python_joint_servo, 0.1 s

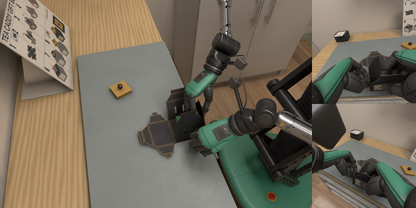R joints 57 40 -80 110 30 -51 82, 466 9 85, -4 42 -91, 100 9 0, 0, tips 16 44 122, 20 56 125, 5 56 125, -12 55 123, -28 54 109. L joints 17 29 -37 110 11 -61 72, 495 64 63, 13 -47 -87, -96 -28 1, 9, tips 14 -33 125, 21 -58 125, 4 -58 125, -12 -58 122, -28 -60 109. Torso joints 313. Base. Camera 712 455 742, -14 -62 -77, -97 25 -2
right.servo_j([0.991, 0.706, -1.394, 1.912, 0.529, -0.888, 1.436])
right.gripper.move(0.000)
right.move_thumb(0.016, 0.044, 0.122)
right.move_index(0.020, 0.056, 0.125)
right.move_middle(0.005, 0.056, 0.125)
right.move_ring(-0.012, 0.055, 0.123)
right.move_little(-0.028, 0.054, 0.109)
left.servo_j([0.299, 0.500, -0.640, 1.918, 0.199, -1.064, 1.253])
left.gripper.move(0.009)
left.move_thumb(0.014, -0.033, 0.125)
left.move_index(0.021, -0.058, 0.125)
left.move_middle(0.004, -0.058, 0.125)
left.move_ring(-0.012, -0.058, 0.122)
left.move_little(-0.028, -0.060, 0.109)
torso.move(0.313)
base.move(0.000, 0.000, 0.000)

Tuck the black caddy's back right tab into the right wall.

right.servo_j([0.990, 0.703, -1.396, 1.908, 0.529, -0.885, 1.435])
right.move_thumb(0.017, 0.057, 0.116)
right.move_index(0.020, 0.046, 0.121)
right.move_middle(0.005, 0.055, 0.125)
right.move_ring(-0.013, 0.053, 0.122)
left.servo_j([0.291, 0.472, -0.638, 1.913, 0.144, -1.079, 1.295])
left.gripper.move(0.007)
left.move_thumb(0.018, -0.036, 0.125)
left.move_index(0.021, -0.057, 0.125)
left.move_middle(0.004, -0.057, 0.125)
